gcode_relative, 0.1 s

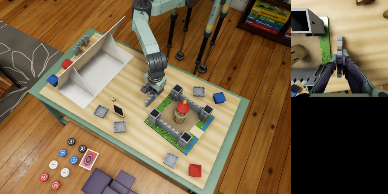R 813 198 91, 0 0 -100, -7 -100 0, 11. Base. Camera 1237 475 985, -38 -29 -88, -61 79 0

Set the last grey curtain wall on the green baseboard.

G91 G1 X-0.1 Y0.5 Z23.4 A0.0 B0.0 C0.0 S0.5
